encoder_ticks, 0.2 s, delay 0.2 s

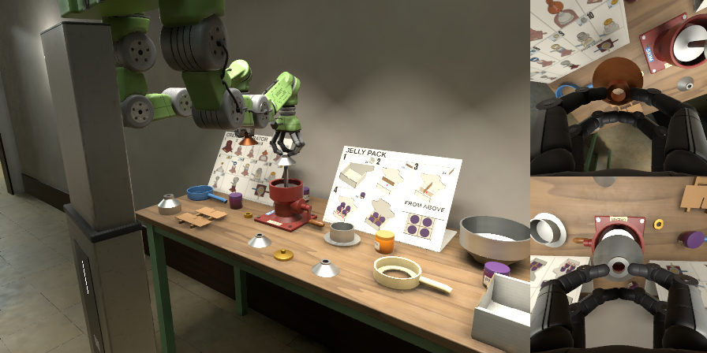R joints -28 29 41 38 52 -137 -24, 572 59 1031, 0 0 -100, -23 97 0, 22, tips 18 -19 131, 18 20 132, -18 6 130, -18 -6 130. L joints 9 -7 88 32 61 -149 127, 524 269 1079, 0 0 -100, -27 -96 0, 24, tips 19 19 131, 18 -21 131, -18 -6 131, -18 5 131. Torso joints 813. Base. Camera -340 -966 1344, 59 76 -27, 78 -62 -3
1734,2372,2515,2480,2638,487,1776,22,18,-19,131,18,20,132,-18,6,130,-18,-6,130,2151,1971,3054,2410,2746,348,3489,24,19,19,131,18,-21,131,-18,-6,131,-18,5,131,813,0,0,2048

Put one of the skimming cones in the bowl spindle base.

1742,2372,2483,2491,2626,523,1747,8,18,-9,127,18,5,125,-18,-4,124,-18,4,124,2150,1976,3071,2394,2757,334,3500,9,18,11,127,18,-9,125,-18,6,124,-18,-6,124,805,0,0,2048
